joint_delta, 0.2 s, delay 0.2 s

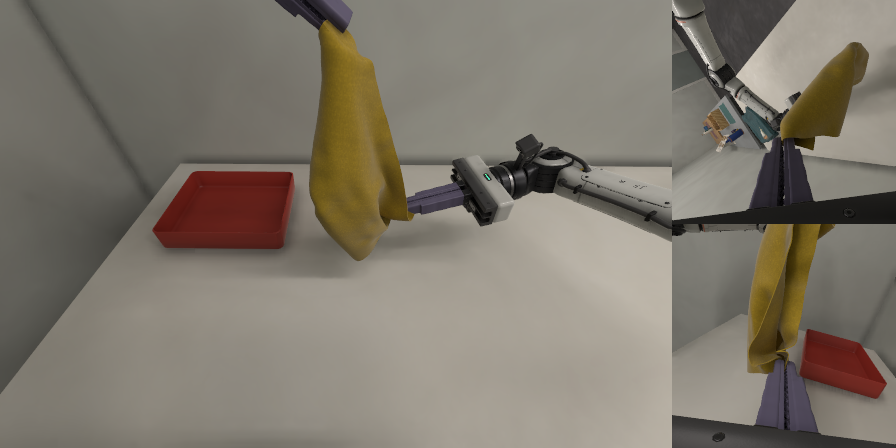R joints 76 49 -88 71 -17 72 -102, 516 -118 979, -10 96 -24, 99 13 8, 2. L joints 105 31 -64 77 -54 80 -143, 482 2 1260, 2 -80 -60, 38 56 -74, 3. Torso joints 332. Base. Head 0 45. Camera 151 0 1304, 71 0 -71, 0 -100 0

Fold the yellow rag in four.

R629576464655370383648498 L459580482540536496555503 B500500500 E500500
